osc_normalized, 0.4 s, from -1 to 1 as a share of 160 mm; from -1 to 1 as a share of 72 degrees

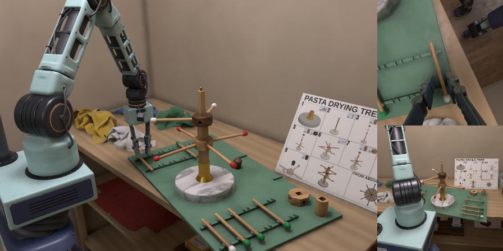R 399 221 72, 0 0 -100, -99 11 0, 28. Base. Camera -174 -966 700, 51 77 -38, 82 -57 -5

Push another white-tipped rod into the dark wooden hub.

[-0.001, -0.003, -0.200, 0.005, -0.002, 0.000, 1.00, 0.000, 0.000, 0.000]
